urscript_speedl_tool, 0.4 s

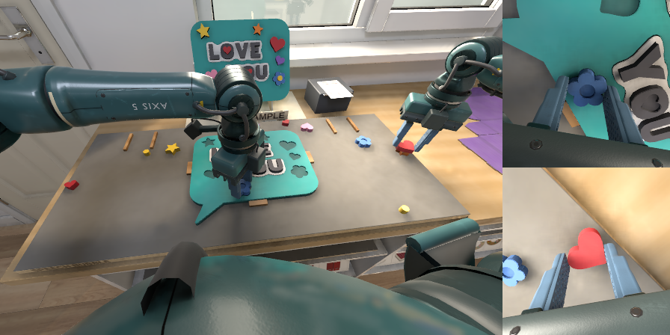R 408 344 395, 0 100 1, 91 0 -42, 39. L -20 347 264, 0 100 0, 48 0 88, 38. Base. Head -16 48. Camera 391, 0 74 67, 100 0 0

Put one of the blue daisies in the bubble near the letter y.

speedl(in_tool([0.001, -0.001, 0.016, 0.00, 0.00, 0.01]), a=5) # right
rq_move(171) # right
speedl(in_tool([0.000, 0.001, 0.011, 0.00, 0.00, 0.00]), a=5) # left
rq_move(184) # left
set_base([0.000, 0.000, 0.000])
set_head([0.00, 0.00])
